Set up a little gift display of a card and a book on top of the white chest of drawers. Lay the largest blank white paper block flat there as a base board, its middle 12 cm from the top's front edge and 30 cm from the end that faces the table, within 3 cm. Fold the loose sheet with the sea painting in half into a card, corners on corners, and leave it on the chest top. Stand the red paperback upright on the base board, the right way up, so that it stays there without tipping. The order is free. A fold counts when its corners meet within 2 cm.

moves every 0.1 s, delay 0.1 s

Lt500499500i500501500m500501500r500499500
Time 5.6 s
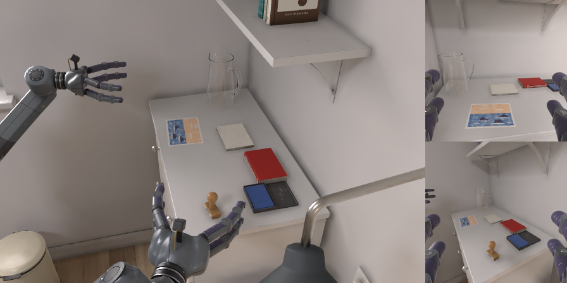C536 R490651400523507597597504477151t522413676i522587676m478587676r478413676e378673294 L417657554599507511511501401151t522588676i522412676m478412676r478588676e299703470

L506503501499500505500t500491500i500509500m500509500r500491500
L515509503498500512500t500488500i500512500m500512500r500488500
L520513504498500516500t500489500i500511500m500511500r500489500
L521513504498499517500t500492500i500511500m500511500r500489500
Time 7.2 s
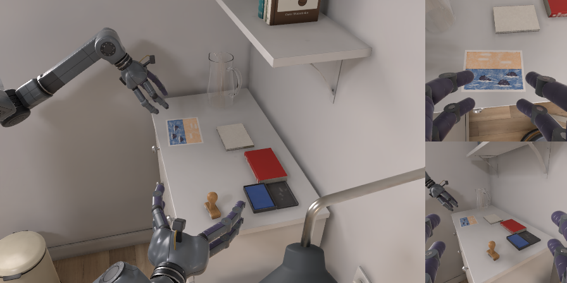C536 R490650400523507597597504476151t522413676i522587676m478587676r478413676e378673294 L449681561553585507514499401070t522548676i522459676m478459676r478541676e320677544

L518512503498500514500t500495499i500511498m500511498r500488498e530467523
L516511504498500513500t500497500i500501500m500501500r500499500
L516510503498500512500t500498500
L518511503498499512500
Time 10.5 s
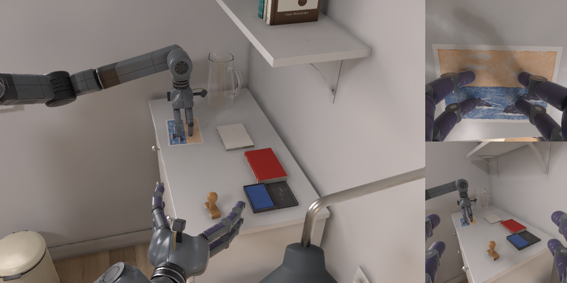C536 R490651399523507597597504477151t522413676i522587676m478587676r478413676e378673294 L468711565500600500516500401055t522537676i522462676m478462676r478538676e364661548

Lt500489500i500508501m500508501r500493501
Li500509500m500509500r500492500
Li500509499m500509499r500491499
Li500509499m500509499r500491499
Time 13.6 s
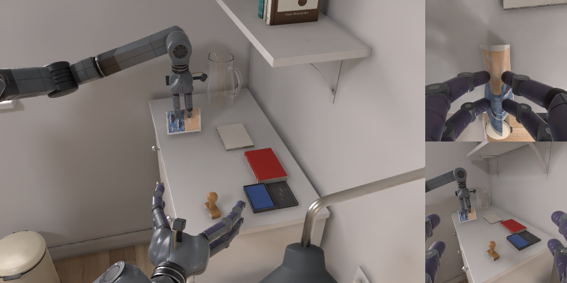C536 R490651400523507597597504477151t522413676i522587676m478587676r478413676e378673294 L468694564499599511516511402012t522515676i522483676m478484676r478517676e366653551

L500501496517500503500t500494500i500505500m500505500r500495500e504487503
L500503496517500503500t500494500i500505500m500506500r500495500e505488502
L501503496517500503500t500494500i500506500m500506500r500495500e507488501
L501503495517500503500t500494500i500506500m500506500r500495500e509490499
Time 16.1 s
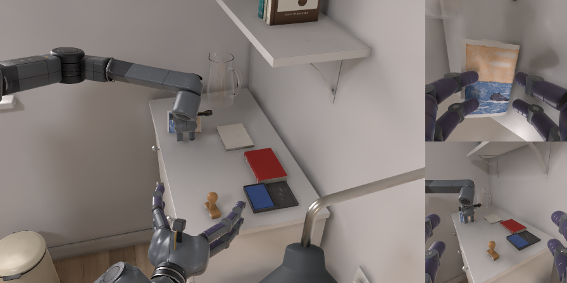C536 R490651400523507597597504477151t522413676i522587676m478587676r478413676e378673294 L469704559489571570512571430050t522535676i522465676m478465676r478535676e378640550

L501493494e504493499
L502487489e506487499
L501490491
L500497496
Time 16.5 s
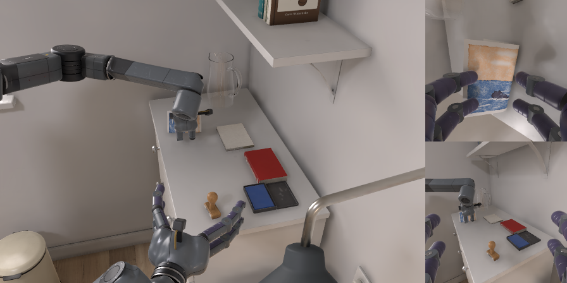C536 R490651400523507597597504477151t522413676i522587676m478587676r478413676e378673294 L469701557489571570512571430051t522535676i522465676m478465676r478535676e379637549

hold
hold
hold
hold
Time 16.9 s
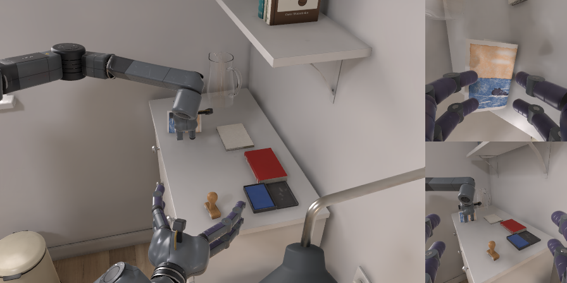C536 R490651400523507597597504477151t522413676i522587676m478587676r478413676e378673294 L469701556489571570512571430051t522535676i522465676m478465676r478535676e379636549

L500500501493501499500t500495500i500504500m500505500r500496500
L499501503485502499500
L499501506483503498500t500495500i500504500r500496500
L499502506483503498500t500495500i500504500m500505500r500496500
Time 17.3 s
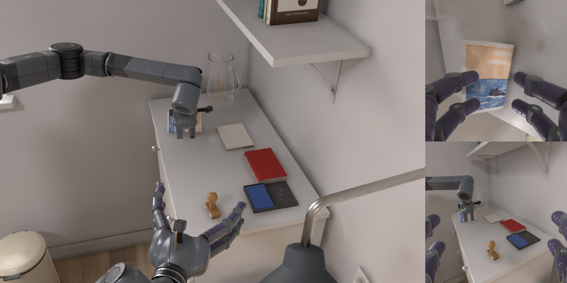C536 R490651399523507597597504477151t522413676i522587676m478587676r478413676e378673294 L469701556490578562511563423045t522531676i522467676m478468676r478532676e376636551

L499502505482503498500t500495500i500504500m500505500r500496500
L499502504482503498500t500495500i500504500r500496500
L500502504482503498500t500495500i500504500m500505500r500496500
L500503505482503498500t500495500i500504500m500504500r500496500
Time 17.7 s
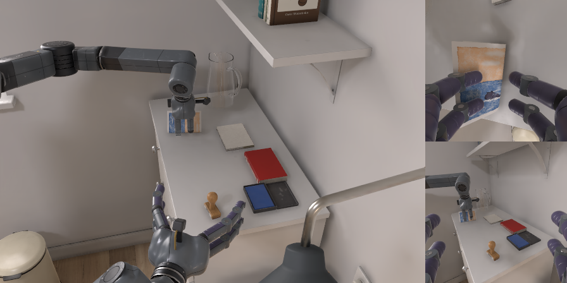C536 R490651400523507597597504477151t522413676i522587676m478587676r478413676e378673294 L469703557495592540508540409034t522526676i522472675m478474676r478528676e369636555

L499503506483503498500t500495500i500504500m500504500r500496500
L499503505483503498500t500495500i500504500m500505500r500496500
L499506507485502499500t500495500i500504500r500496500
L500510509489501499500t500495500i500504500m500504500r500496500
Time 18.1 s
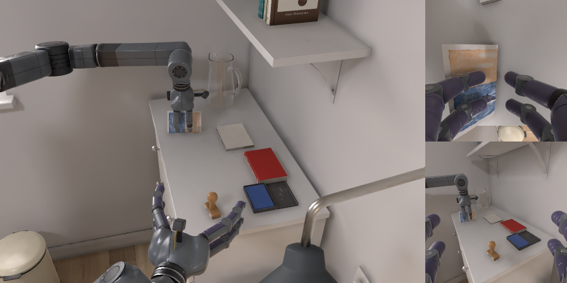C536 R490651400523507597597504477151t522413676i522587676m478587676r478413676e378673294 L469704559499599514505514401024t522519676i522476675m478478676r478523676e364637557

L500512509492501499500t500495500i500504500m500505500r500496500
L499512509495500499500t500495500i500504500r500496500
L499511507497500500500t500495500i500504500m500505500r500496500
L499510505t500495500i500504500m500505500r500496500
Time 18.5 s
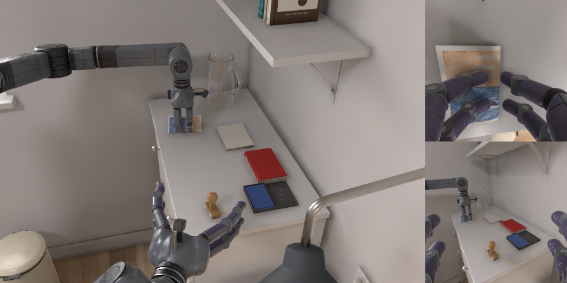C536 R490651400523507597597504477151t522413676i522587676m478587676r478413676e378673294 L469709562500600501504501400013t522513676i522481675m478484676r478519676e363639557

L500505502t500495500i500504500m500505500r500496500
L500502501t500496500i500504500m500505500r500496500
Lt500495500i500504500m500505500r500496500
Lt500495500i500504500m500505500r500495500
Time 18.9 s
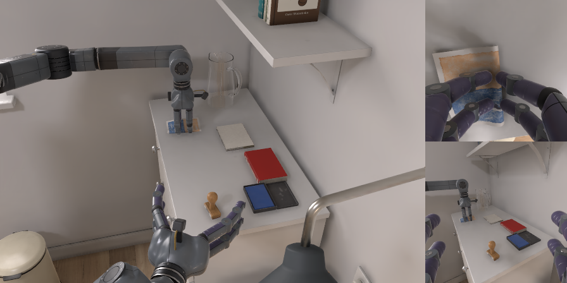C536 R490651400523507597597504477151t522413676i522587676m478587676r478413676e378673294 L469711563500600500503500400002t522507676i522485676m478488676r478515676e363640557

Li500504500m500506500r500495500
Li500505500m500506499r500494499
Li500505500m500502499r500493499
L500501500t500508499i500501500m500497499r500498499
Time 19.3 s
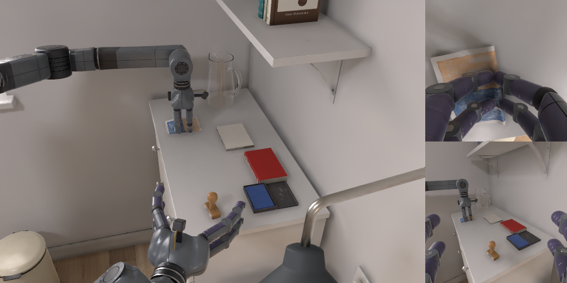C536 R490651400523507597597504477151t522413676i522587676m478587676r478413676e378673294 L469711563500600500503500400000t522504677i522488676m478492677r478513677e363640557

L500497500t500515499i500494499m500490499r500505499
L500492500t500514499i500493499m500488499
L500485500t500507500m500492500
L500483500t500501500i500498500m500498500r500502500
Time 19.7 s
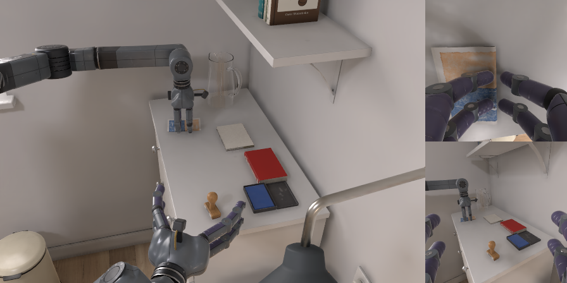C536 R490651400523507597597504477151t522413676i522587676m478587676r478413676e378673294 L469710563500600500503500400012t522516676i522485676m478485675r478514676e363639557

L500489500
Lt500499500
hold
hold
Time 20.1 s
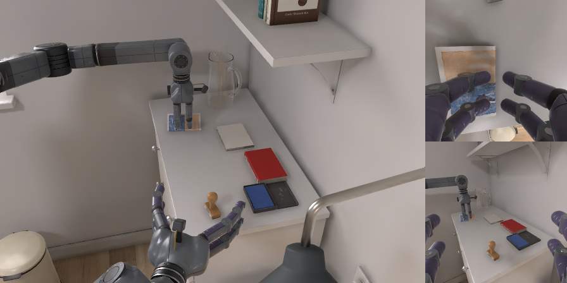C536 R490650400523507597597504477151t522413676i522587676m478587676r478413676e378673294 L469705563500600500503500400015t522517676i522483676m478483675r478517676e363638557

hold
hold
hold
hold
L494501502500499500500t500496500i500504500m500504500r500495500
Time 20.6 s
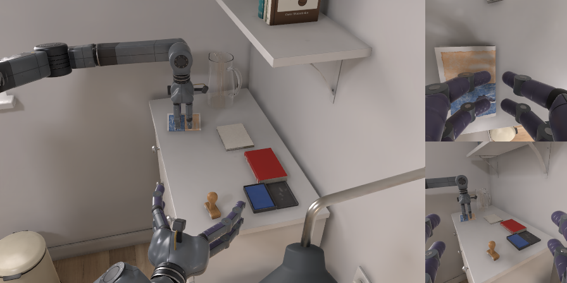C536 R490651400523507597597504477151t522413676i522587676m478587676r478413676e378673294 L469705563500600500503500400015t522517676i522483676m478483675r478517676e363638557

L487502503
L484502504500499500500t500496500i500504500r500495500
L484501504500499500500t500496500i500505500m500504500r500495500
L485501504500498500500t500496500m500504500r500495500
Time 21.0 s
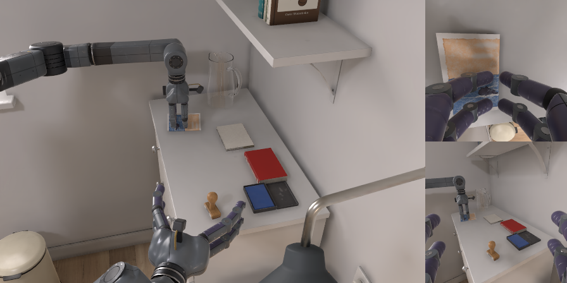C536 R490651400523507597597504477151t522413676i522587676m478587676r478413676e378673294 L463706565500600500505500400006t522513676i522487676m478487675r478512676e359638559

L487503503t500496500i500505500r500495500
L492508502t500496500i500505500m500504500r500496500
L497511501t500496500m500504500
L500510502t500497500m500504500
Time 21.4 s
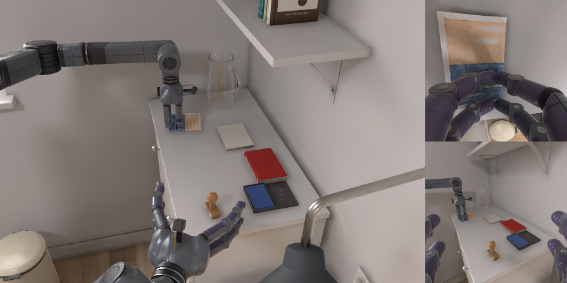C536 R490651400523507597597504477151t522413676i522587676m478587676r478413676e378673294 L459708566500600500506500400000t522508676i522491676m478490676r478507676e353637560

L500507503t500495500i500506500m500505500r500494500
L500505502t500494499i500507499m500506499r500494499
L500504501t500494499m500507499
Lt500493497i500510495m500509496r500490495
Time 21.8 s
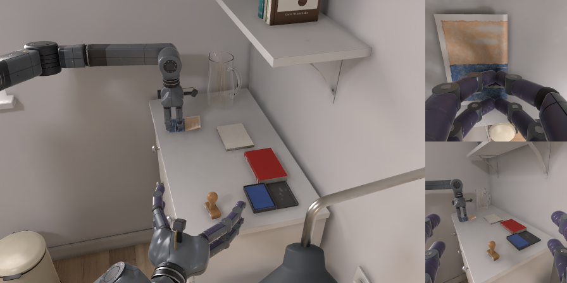C536 R490651400523507597597504477151t522413676i522587676m478587676r478413676e378673294 L459711567500600500506500400000t522506677i522492678m478491677r478506678e353638560

L499501501t500485492i500523488m500521489r500477488
L500494501t500476487i500534480m500532481r500466480
L503485500t500475486i500537478m500535479r500464478
L518486499r500464478
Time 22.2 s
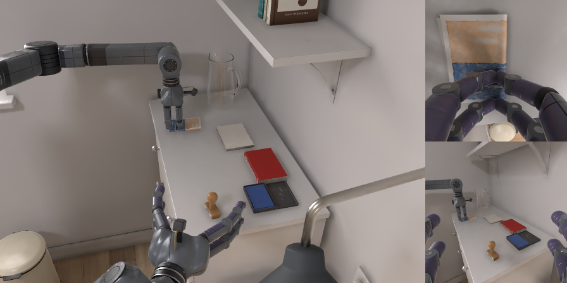C536 R490651400523507597597504477151t522413676i522587676m478587676r478413676e378673294 L459709567500600500506500400000t522505676i522492677m478492677r478505677e353638560

L533492499
L542497500
L540498500
L524498500t500501499i500502498m500502499r500501499
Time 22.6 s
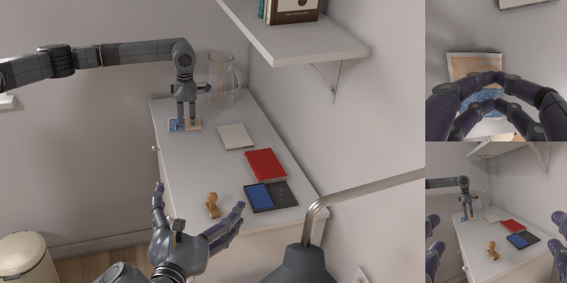C536 R490651400523507597597504476151t522413676i522587676m478587676r478413676e378673294 L473706567499600499506500400000t522505676i522493677m478492677r478505677e366639556

L507498500
Li500501499m500502499
Lt500486493i500521489m500520489r500480489
Lt500487494i500519491m500519491r500481491
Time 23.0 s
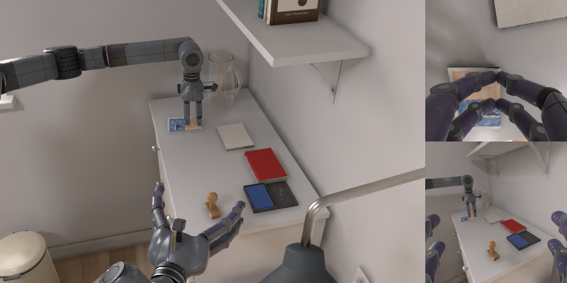C536 R490650400523507597597504477151t522413676i522587676m478587676r478413676e378673294 L477705567500600500506500400000t522508676i522491677m478492677r478508677e373638553

Lt500495497i500509496m500508496r500492496
L501501500t500498499i500505498m500505498r500495498
L501500500m500504498
Lr500495498
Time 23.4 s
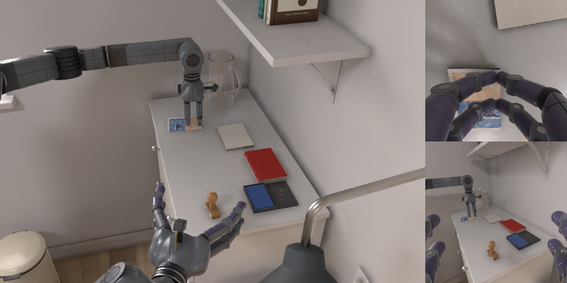C536 R490651400523507597597504477151t522413676i522587676m478587676r478413676e378673294 L478706567500600500506500400000t522507676i522492676m478493676r478508676e372639553

hold
Lt500497498i500505498
Lr500496498
L500501501500498500500i500504498m500504498
L500503504500496500500t500497499
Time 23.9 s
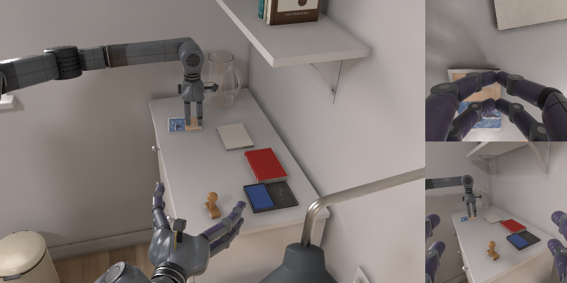C536 R490651400523507597597504477151t522413676i522587676m478587676r478413676e378673294 L478706567500600500506500400000t522508676i522492676m478492676r478508676e373639553

L500506504500496500500
L500510501r500496498
L500511500t500498499
L500508501t500495499i500507498m500505498r500492498
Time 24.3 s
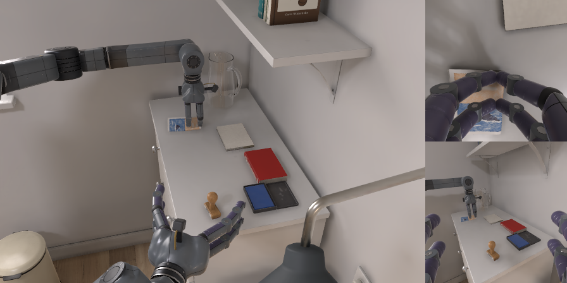C536 R490651400523507597597504477151t522413676i522587676m478587676r478413676e378673294 L478708568500600500511500401000t522508676i522492676m478492676r478508676e373639552

L500505502t500487495i500519492m500517493r500480492
L500505502t500479490i500530484m500528485r500469484
L500504501t500475487i500536479m500534480r500465479
hold
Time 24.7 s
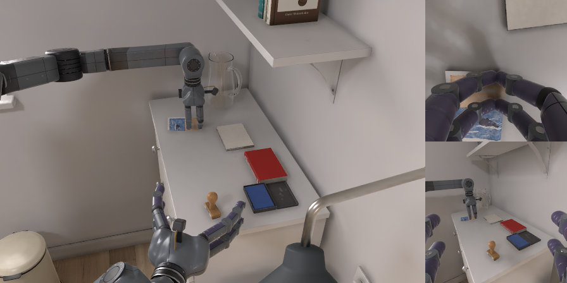C536 R490651400523507597597504477151t522413676i522587676m478587676r478413676e378673294 L478711569500600500511500401000t522506676i522493677m478492676r478506676e373640552

L499497500t500476487r500466479
L499488500
L500484500m500534480r500465479
L500487500t500476487i500536478
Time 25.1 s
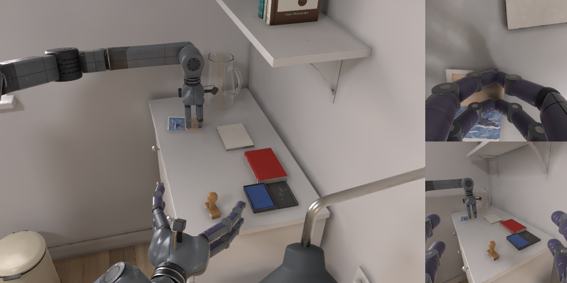C536 R490651400523507597597504477151t522413676i522587676m478587676r478413676e378673294 L478709569500600500511500401000t522505676i522493677m478493676r478505676e373640552

L500493500
Li500536479
L500500500t500487494i500522489m500522490r500481490
Li500521489m500521490
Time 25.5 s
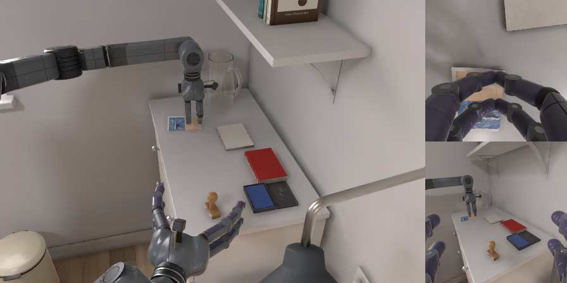C536 R490651400523507597597504477151t522413676i522587676m478587676r478413676e378673294 L478706569500600500511500401000t522505676i522493677m478493676r478505676e373638552

Lt500487494i500520490m500520491r500482491
Lt500491496i500514493m500515494r500488494
Lt500495497i500509496m500509496r500493496
L499499500t500499499i500504498m500504498r500498498
L498499500t500500499i500503498m500503498r500498498
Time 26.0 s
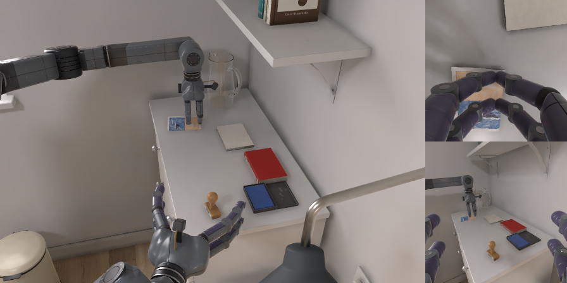C536 R490651400523507597597504477151t522413676i522587676m478587676r478413676e378673294 L478706569500600500511500401000t522507676i522492677m478492676r478507676e373638552

Lt500498498i500505497m500504497r500496497
Lm500505498
Lr500495498
L501500500500499499500i500504498m500504498r500496498
L504495499501498494500t500502499i500499499m500499499r500501499
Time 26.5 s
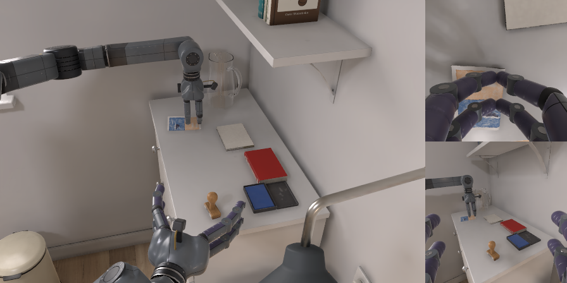C536 R490651400523507597597504477151t522413676i522587676m478587676r478413676e378673294 L477705569500600500511500401000t522508675i522492676m478492676r478508676e372638553

L508489498502498488500t500512500i500489500m500489500r500511500
L509486497503497485500t500518501i500482501m500482501r500518501
L509485497503497484500t500516501i500483501m500483501
L510486497502497484500t500508500i500490500
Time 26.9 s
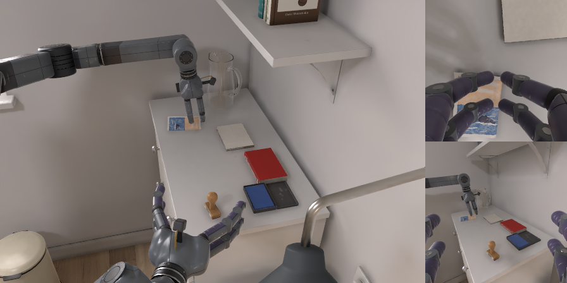C536 R490651400523507597597504477151t522413676i522587676m478587676r478413676e378673294 L481702568515599504515501401015t522518675i522484676m478484675r478516676e365638556

L511486497502497484500m500496500
L511487497502497484500r500501500
L510487497502497484500t500499500m500501500r500500499
L510487497503497484500i500501500r500499499
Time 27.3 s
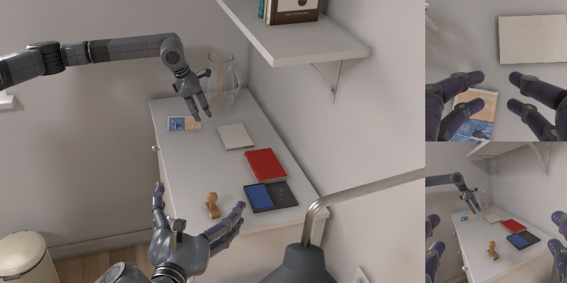C536 R490651400523507597597504477151t522413676i522587676m478587676r478413676e378673294 L487695567538592509520501402033t522526676i522474676m478474676r478526676e355638560

L510488497503497485500
L506493497501498490500t500499500m500501500r500499500
L502497499i500501500
hold
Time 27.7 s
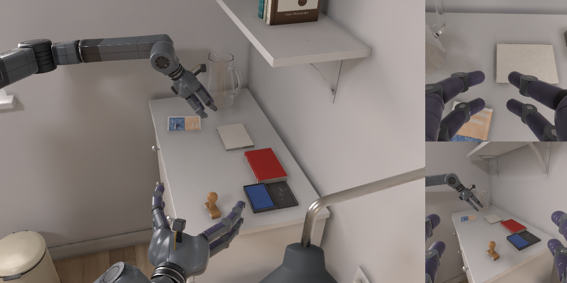C536 R490650400523507597597504477151t522413676i522587676m478587676r478413676e378673294 L491690566555582514524500403031t522525676i522475676m478475676r478525676e349637562

hold
hold
Lt500512503i500488502m500489502r500511502
Lt500540504i500459503m500459503r500541503
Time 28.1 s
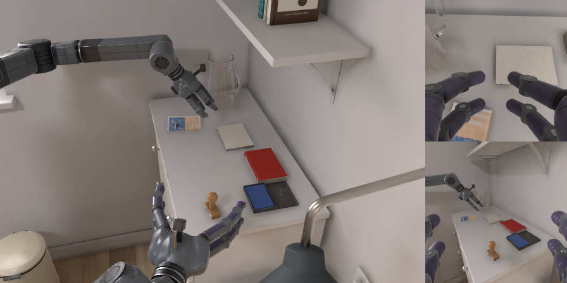C536 R490651400523507597597504477151t522413676i522587676m478587676r478413676e378673294 L491690566556582514524500403030t522525676i522475676m478475676r478525676e348637562

Lt500570492i500433495m500433495r500563496
Lt500574478i500430486m500430486r500574483
Lt500549479i500444479m500444479r500556480
Lt500524486r500533484
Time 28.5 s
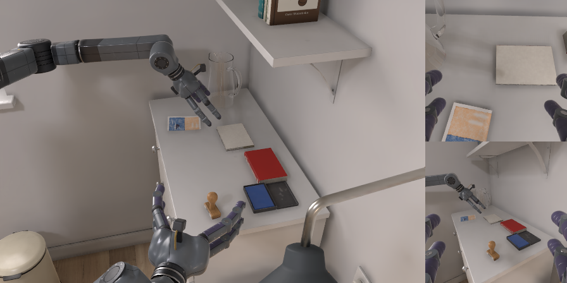C536 R490651400523507597597504477151t522413676i522587676m478587676r478413676e378673294 L491690566556582514524500403151t522600666i522406671m478406671r478594671e348637562

hold
Lt500511492
hold
L503501498t500483512i500505502m500505502r500495502
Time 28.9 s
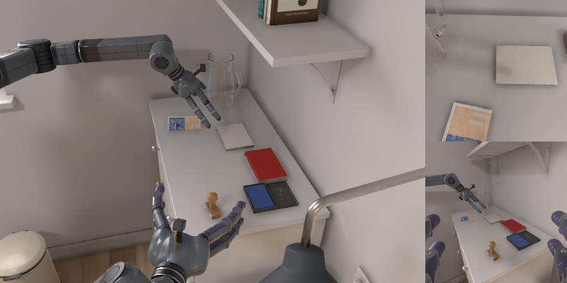C536 R490651400523507597597504477151t522413676i522587676m478587676r478413676e378673294 L491690566556582514524500403151t522614657i522384659m478384659r478616659e348637562

L518506492t500484512i500513507m500513507r500487507
L535511485t500486511
L543514481t500491506i500512507m500511507r500489507
L544514481i500511508m500511508r500489508
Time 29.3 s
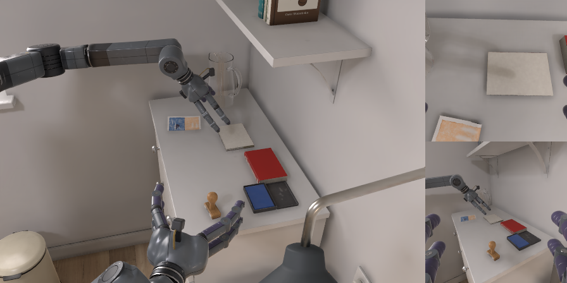C536 R490650400523507597597504476151t522413676i522587676m478587676r478413676e378673294 L501693562556582513524500403151t522599669i522395665m478396665r478604665e356640559

L543514481t500502498i500506503m500506503r500494503
L539511483t500494501i500517507m500517507r500483507
L524506489t500501499i500502501m500502501r500498501
Lt500493502i500512505m500513505r500487505
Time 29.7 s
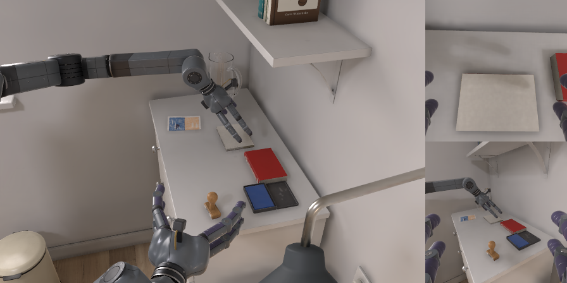C536 R490651400523507597597504476151t522413676i522587676m478587676r478413676e378673294 L519699554555582513524500403151t522593671i522409672m478409672r478591672e375644550

Lt500501501i500496500m500496500r500503500
hold
hold
L501515500r500503499
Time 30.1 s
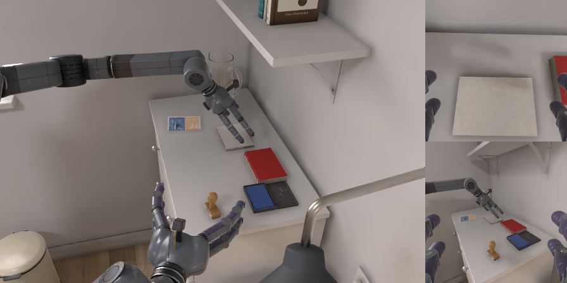C536 R490650400523507597597504477151t522413676i522587676m478587676r478413676e378673294 L519699554556582514524500403151t522593673i522407673m478407673r478592673e377644549

L501528500
L500526500
L499516501
L499507500
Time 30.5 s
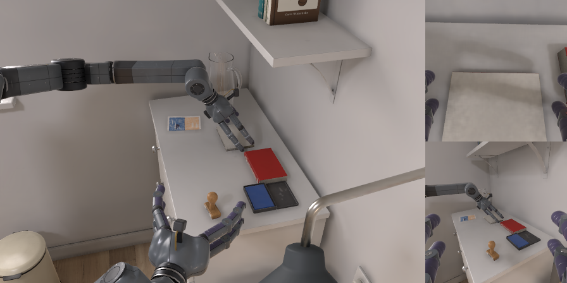C536 R490651400523507597597504477151t522413676i522587676m478587676r478413676e378673294 L520709554556582514524500403151t522593673i522406673m478406673r478593673e377647548

hold
L500500499
hold
hold
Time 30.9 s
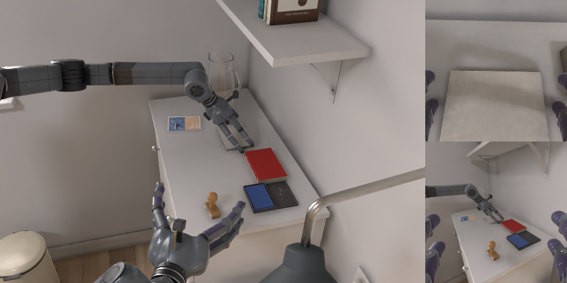C536 R490651400523507597597504477151t522413676i522587676m478587676r478413676e378673294 L520710554556582514524500403151t522593673i522406673m478406673r478593673e377647547

hold
Lt500490503i500510503m500511503r500491503
Lt500486503i500513503m500514503r500488503
hold
Lt500496501i500507501m500509502r500491502
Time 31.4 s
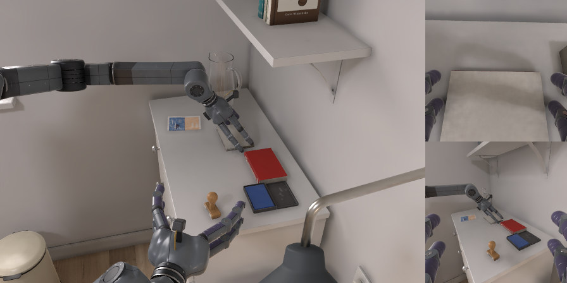C536 R490650400523507597597504477151t522413676i522587676m478587676r478413676e378673294 L520709554556582514524500403147t522583675i522416675m478414675r478586675e377647547

Lt500501500i500506500m500508501r500492501
Lt500501500i500505500m500503501r500492501
Lt500494500i500505500r500496501
Lt500497502i500507502m500512503r500489503
